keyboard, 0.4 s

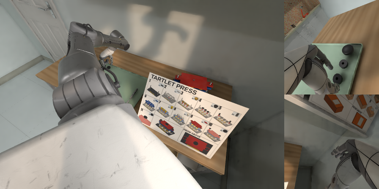R 462 108 165, 0 100 0, 84 0 54, 104, tips 9 -10 133, 25 112 135, 7 113 135, -11 113 131. L -279 607 763, 0 100 0, 92 0 38, 25, tips 14 -22 134, 17 -80 136, 7 -47 80, -11 -44 71. Base. Head 58 53. Camera 650, 0 80 60, 100 0 0

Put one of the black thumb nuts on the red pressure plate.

L> d2 f22 x13 thumb 2 -10 0 index 0 9 0
